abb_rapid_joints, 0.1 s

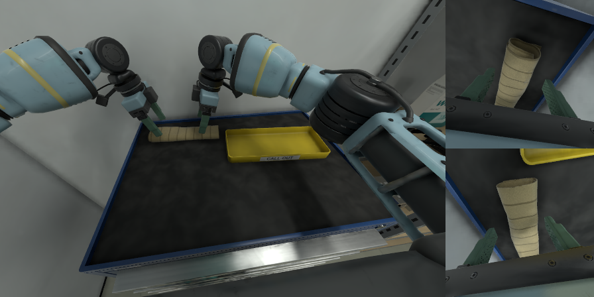R joints 122 7 -85 56 101 -85 -42, 619 6 57, 1 28 -96, -100 -2 -1, 81. L joints 125 28 -90 68 108 -85 -48, 622 146 57, 1 -28 -96, 100 2 0, 81. Torso joints 408. Base. Camera 193 -11 355, 69 -9 -72, -13 -99 0
T_ROB_R: MoveAbsJ [122.0,6.9,-84.8,55.7,101.4,-85.3,-42.0], vmax, fine, tool0;
T_ROB_R: g_MoveTo 81.1;
T_ROB_L: MoveAbsJ [124.6,27.6,-90.5,67.7,107.6,-84.8,-48.4], vmax, fine, tool0;
T_ROB_L: g_MoveTo 81.4;
Set_torso [407.6];
Set_base [0.0,0.0,0.0];

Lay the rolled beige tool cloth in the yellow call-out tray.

T_ROB_R: MoveAbsJ [120.0,8.4,-84.3,57.8,101.2,-83.3,-39.0], vmax, fine, tool0;
T_ROB_L: MoveAbsJ [122.4,28.8,-89.5,68.8,107.6,-83.3,-51.3], vmax, fine, tool0;
